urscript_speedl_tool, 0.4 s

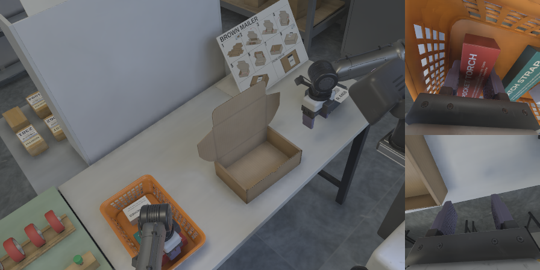R 281 821 818, 0 100 0, 80 0 60, 62. L -212 937 446, 0 100 0, -67 0 74, 40. Base. Camera 1743, -9 72 69, 99 12 0

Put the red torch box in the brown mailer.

speedl(in_tool([0.000, 0.000, 0.000, 0.00, 0.00, 0.00]), a=5) # right
rq_move(88) # right
speedl(in_tool([-0.006, 0.001, -0.138, 0.00, 0.00, 0.00]), a=5) # left
rq_move(190) # left
set_base([0.000, 0.000, 0.000])
